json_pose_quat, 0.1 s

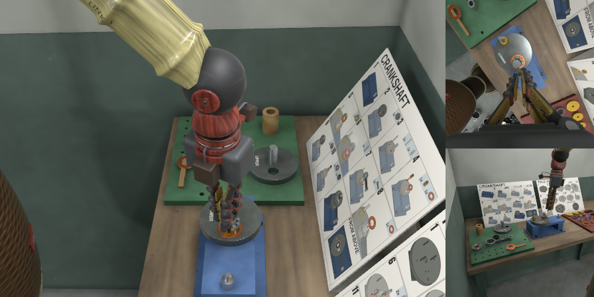R 557 -208 162, 4 10 -99, 67 -74 -4, 5. Camera 417 -713 743, 21 74 -64, 95 -31 -4
{"arm": {"position": [0.557, -0.208, 0.162], "rotation": [0.038, -0.932, -0.358, -0.037], "gripper": 0.005}}

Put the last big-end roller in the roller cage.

{"arm": {"position": [0.556, -0.219, 0.143], "rotation": [0.040, -0.948, -0.312, -0.041], "gripper": 0.000}}
